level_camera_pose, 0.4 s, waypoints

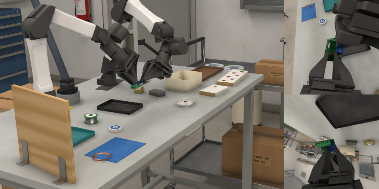R -53 495 1821, 65 74 19, -58 31 76, 18. L -11 478 1828, -40 69 -60, -59 31 75, 18. Camera 603, -1 29 96, 100 4 0
R487624705565574519442531576018 L497619707460569440441531575018

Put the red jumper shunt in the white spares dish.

R487624705565574519442531576008 L497619707460569440441531575000
